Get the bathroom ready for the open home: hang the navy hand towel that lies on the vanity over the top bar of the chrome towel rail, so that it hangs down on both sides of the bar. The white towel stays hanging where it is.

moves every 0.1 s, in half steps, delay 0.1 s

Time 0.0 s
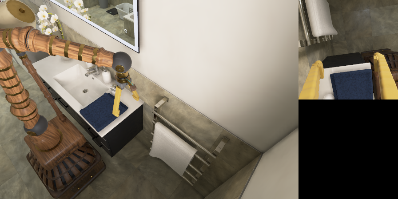C550 R470711409500600500433500426140

hold
R497504506
R494510513502500502490
R489522527506500505500
R481538542507500509479
R473550559509500511500
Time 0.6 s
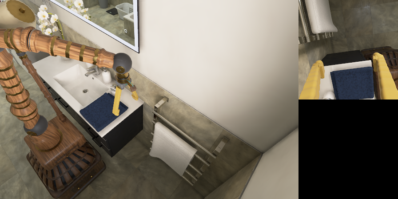C550 R468714413498600502433500426133

R469560573513500514479
R465564577515500514500
R465566580515500514485
R465566580515500514500
R465568580516500516481
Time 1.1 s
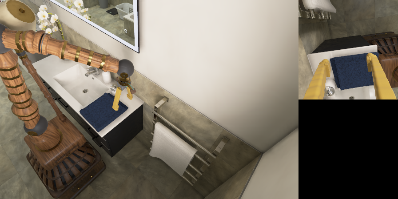C550 R460732434485598512433499426100

R465566579516502516500
R465566580517502514483
R465566580517500514500
R467566581515500514482
R467568581514500516500
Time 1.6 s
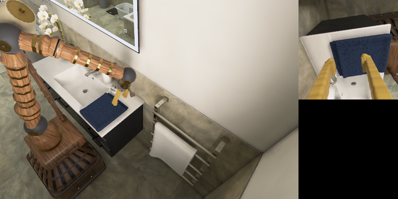C550 R450751456472593525433500426072

R465566580516500516485
R465566577515502514500
R469562573513502512492
R470562567511500509500
R473560557509500507500
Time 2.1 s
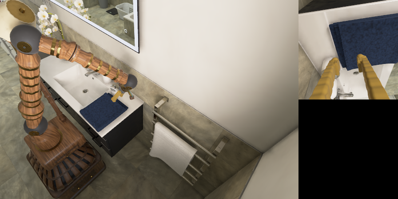C550 R441769477461585535433499426050

R474558547
R477556540504502500500
R480550534
R485542528
R488530521
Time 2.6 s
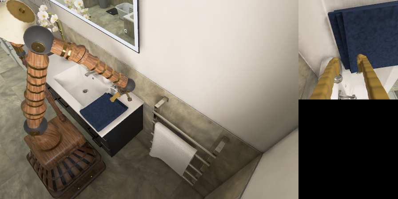C550 R434784489459583538432500426050

R492518513
R495510507
hold
hold
hold
hold
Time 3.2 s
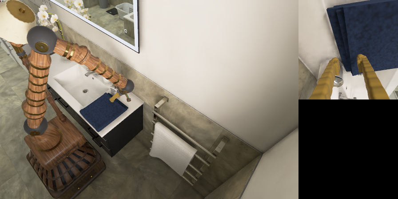C550 R433788492459583538432500426050

hold
R498502498
R494506495
R493506495
R493506495
R493506495
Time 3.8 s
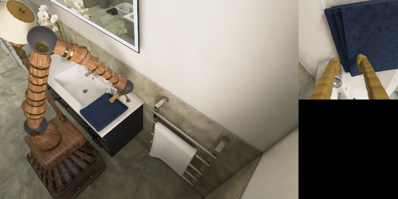C550 R432789491459583538432500427050

R493506495
R494508495
R496508496
R498508498
R498510500
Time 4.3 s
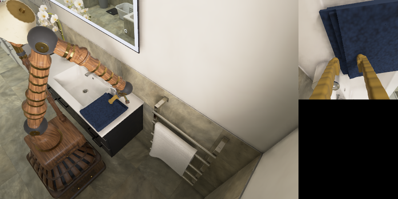C550 R430792490459583538432500427050

R498510500
R500510500
R500510500
R498510500
R500510500
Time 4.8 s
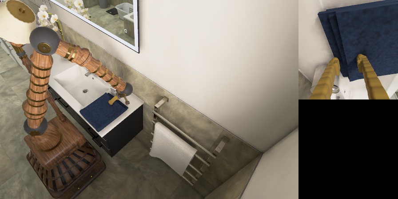C550 R430794490459583538432500426050

R500510500
R500512500
R500512500
R500496500
hold
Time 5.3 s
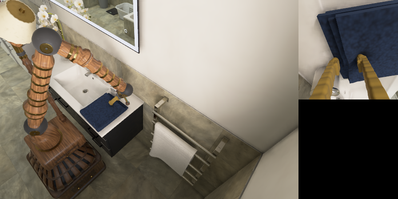C550 R430796490458583537432499427050

R498502500
hold
hold
hold
R496502498500500500490
R493502493500500500490
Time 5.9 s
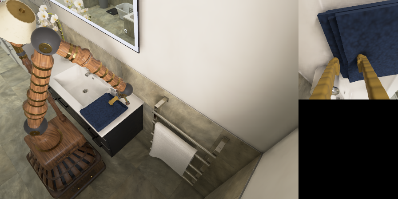C550 R430795490459583538432500427050

R491502491500500500490
R491502491502500498490
R493502493502500498490
R493502493500500500490
R494502495500500500490
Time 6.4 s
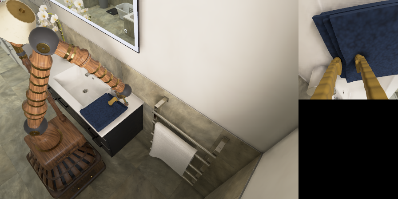C550 R428795488459583538432500427036

R498502500500500500490
R500502500500500500490
R500502500500500500490
R500502502500500498490
R500502502502498498492
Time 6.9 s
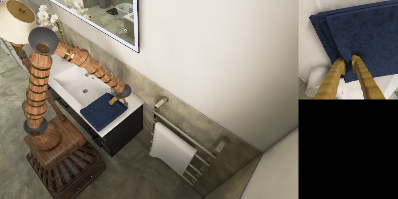C550 R428795487459583537432499427014

R500502502502500500495
R500502500500500500500
R500502500
hold
R500500500
hold
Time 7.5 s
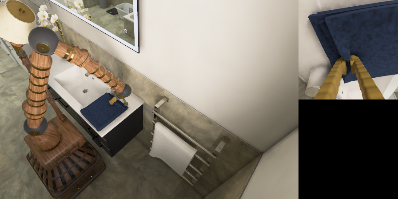C550 R428795487459583537433500426007

R500500500
hold
R500502500500500500504
hold
R500500500500500500495
R500500500500500500495
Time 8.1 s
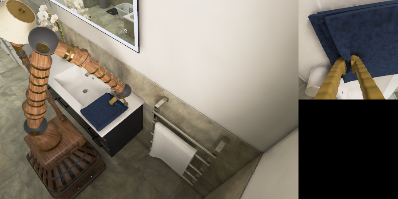C550 R428795487459583537432500426012

R500502500500500500494
R500502500500500500494
R500500500500500500495
hold
hold
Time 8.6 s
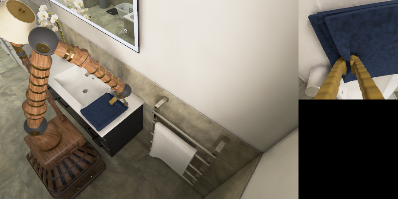C550 R428795487458583537432499426007

R500502502
hold
R502492496
R503480492
R506460483
R509438473
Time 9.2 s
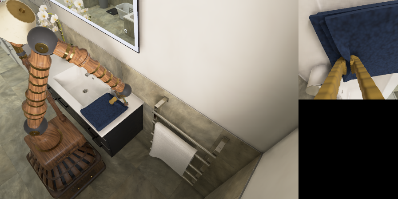C550 R428793486458583537432499426007

R512424467
R510420465500500500500
R510422465
R510426467500500500500
R507442475
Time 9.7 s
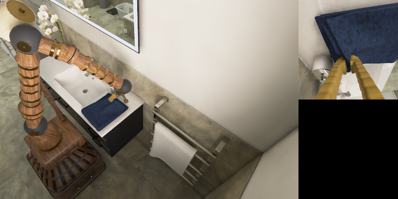C550 R431773477459583538432500427007

R506460485
R503482492
R500494498
hold
hold
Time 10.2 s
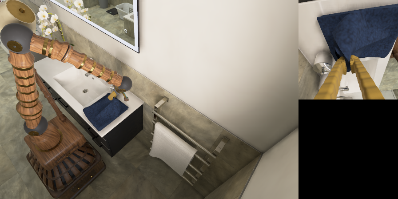C550 R432764473459583538432500427007

hold
hold
hold
hold
hold
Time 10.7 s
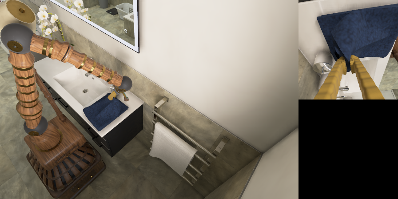C550 R432764473459583538432500427007

hold
hold
hold
hold
hold
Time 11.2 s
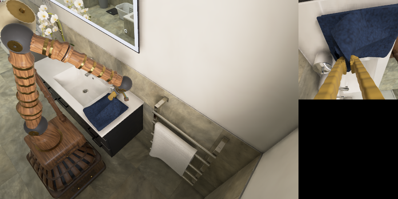C550 R432764473459583538432500427007

hold
hold
hold
hold
hold
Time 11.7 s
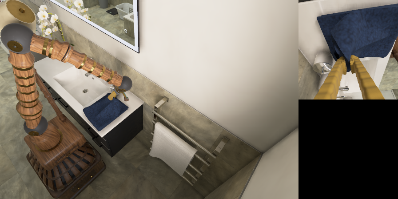C550 R432764473459583538432500427007

hold
hold
hold
hold
R502494498
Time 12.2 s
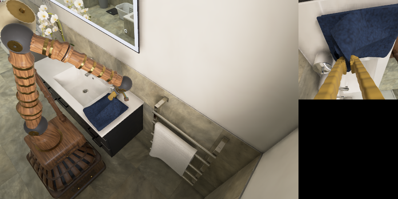C550 R432764473459583538432500427007

R502486496502500500500
R505476493502500498500
R509464491502500496500
R512450487504500496500
R514440483504500496500
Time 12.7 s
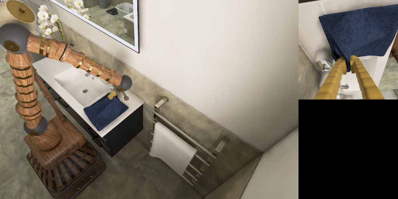C550 R433759472460583539432502427007

R518428482507500495500
R520416480507500495500
R521408476507500495500
R523402474509498493500
R525400475509498493500
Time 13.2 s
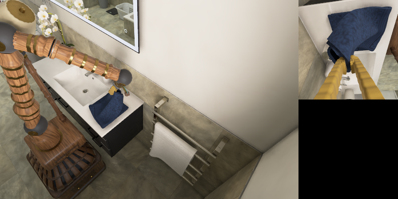C550 R438738467465583544432510427006

R525400473509500493500
R525400475509500493500
R525400473509500493500
R527402473509500491500
R531402471509500491500
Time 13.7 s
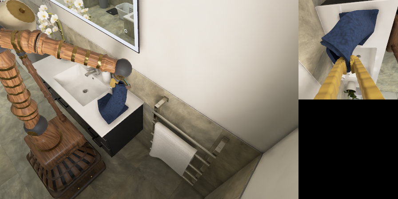C550 R445710459471582550434520428006

R535404472509502489500
R540408470510504487500
R542408471508504485500
R546410469508504485500
R548410469510504483500
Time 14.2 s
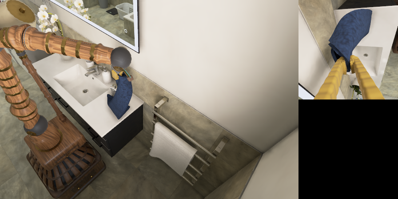C550 R455684451481581556435533431006

R550410467510506481500
R550410467508506481500
R552412468508506479500
R552414468510506479500
R552412468510506481500
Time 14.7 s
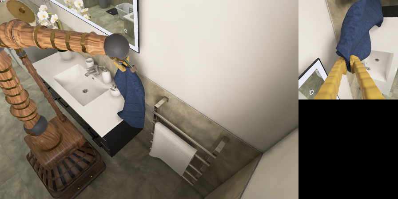C550 R469659442498578562439549437006

R552410468510506481500
R550410467510506479500
R550410467510508479500
R552412468510508479500
R554414466510506479500
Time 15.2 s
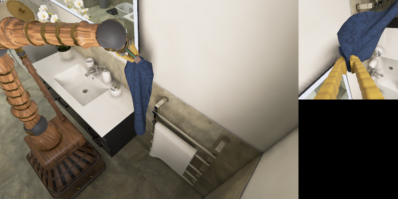C550 R483634432515572568446564445006

R556416466510506479500
R560422467510508479500
R564432465512508479500
R569442464512510479500
R577452463513512477500
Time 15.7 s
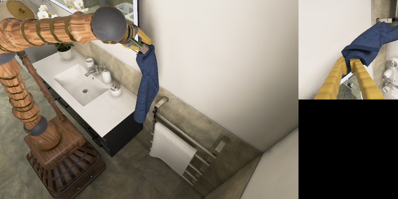C550 R499612423531562572456576453006

R583460463513512477500
R589470460515512478500
R593478458515512478500
R595484459514514480500
R595488463512514479500
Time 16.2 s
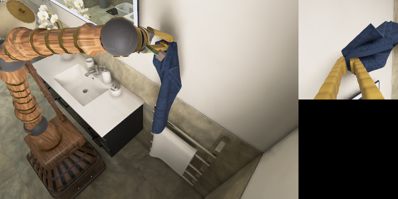C550 R523602411549547574467588466006

R594490469512512481500
R591488476510510483500
R590492484510510485500
R585492494510508487500
R580494501507506489500
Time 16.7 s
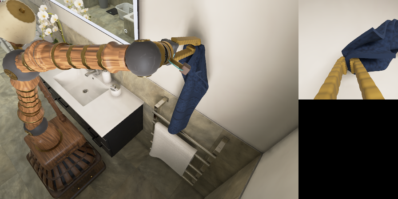C550 R549600403561532572478595477005

R576496509505504493500
R567496514
R556498517502502496500
R547498515
R537498514
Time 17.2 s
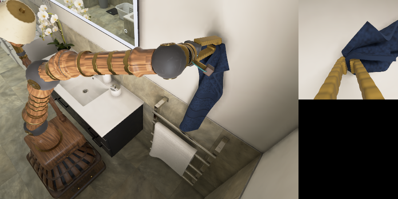C550 R569599406565528571481596480005

R529498511
R519498506
R512498503
hold
hold
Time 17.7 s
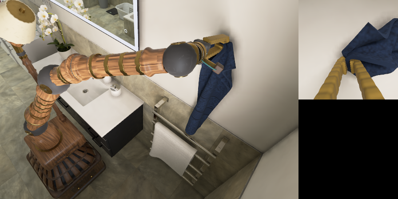C550 R576599408565527571482596480005

hold
R500498500
hold
R500498500502500498500
hold
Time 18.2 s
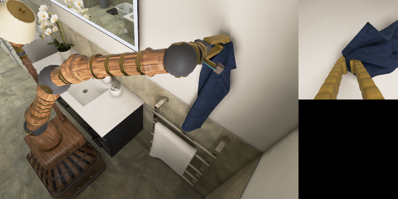C550 R576599408565526571482596480005

hold
hold
hold
hold
hold
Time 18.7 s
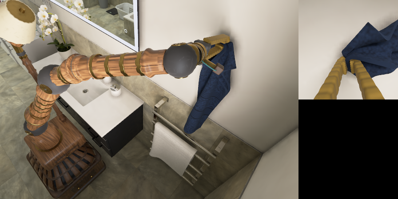C550 R576599408565526571483597481005

hold
hold
hold
hold
hold
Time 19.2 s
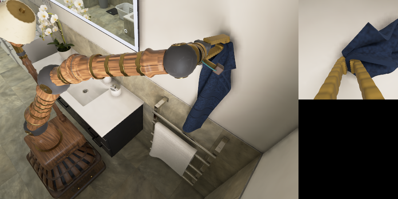C550 R576599408565526571483597481005

hold
hold
hold
hold
hold
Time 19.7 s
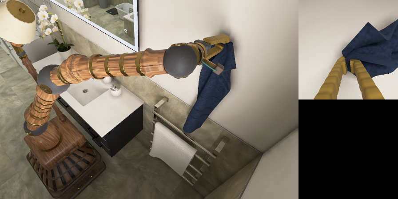C550 R576599408565526571483597481005

hold
hold
hold
hold
hold
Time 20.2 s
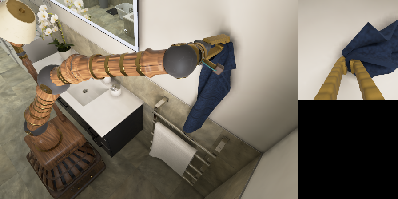C550 R576599408565526571483597481005

hold
hold
hold
hold
hold
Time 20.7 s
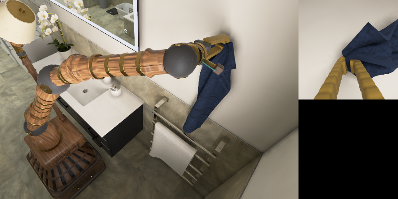C550 R576599408565526571483597481005

hold
hold
hold
hold
hold
R500506502
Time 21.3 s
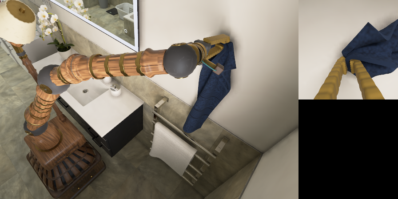C550 R576599408565526571483597481005

R500514502
R498528504
R497540506
R497550508
R497558508
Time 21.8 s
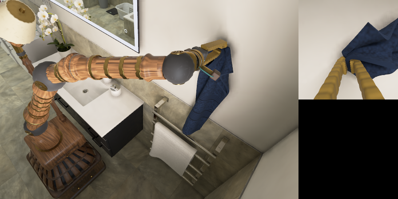C550 R576607409565525572483597482005

R497564508
R497564508
R497570508
R497576506
R496582504
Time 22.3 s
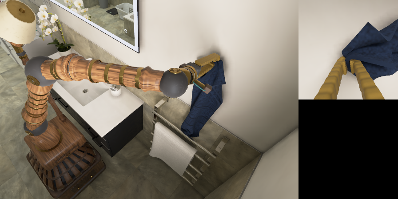C550 R575626411565525572483597482005

R496590502
R496596500
R498598500
R496600500
R496600498
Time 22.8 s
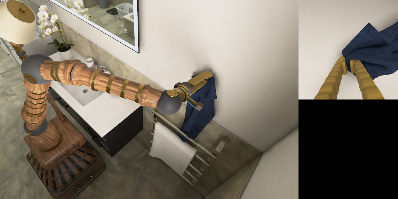C550 R575652412566524571483597482005

R496600498
R496598498
R496586498
R498570500
R498548500
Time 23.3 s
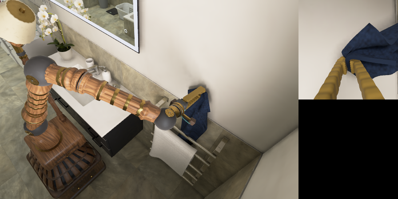C550 R574678411566525571483597482005

R498530500
R498512500
hold
hold
hold
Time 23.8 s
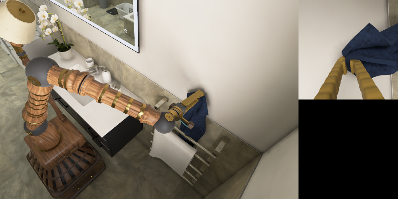C550 R573684411565526571483597481005

hold
hold
hold
hold
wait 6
R495504493
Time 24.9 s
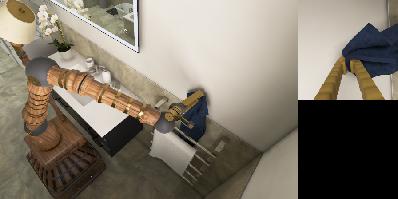C550 R573684411565526571483597481005

R487510486
R479518475
R468526464
R455532451
R447538440498500500500
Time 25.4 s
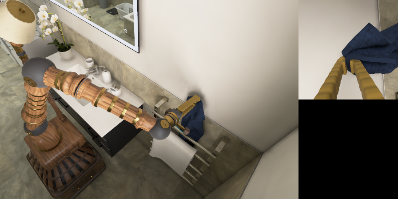C550 R567689405566525571483597482005

R439538433
R438536430
R436530428
R436528428
R436530430
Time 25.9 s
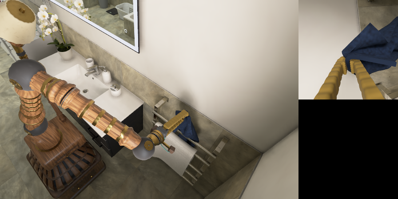C550 R550699385566525571483597481005

R437536432
R439544435
R443554437
R447562440
R450566444
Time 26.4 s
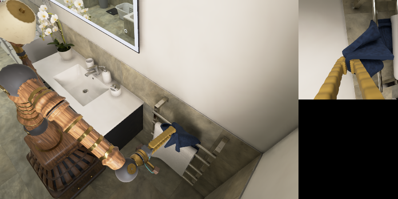C550 R533711367566525571483597481005

R455572451
R459580457
R466586462
R470590466
R477594475
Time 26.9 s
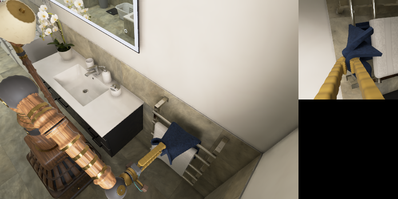C550 R522733355566525571483597481005

R482596480
R489598487
R494600495
R502600502
R507598507
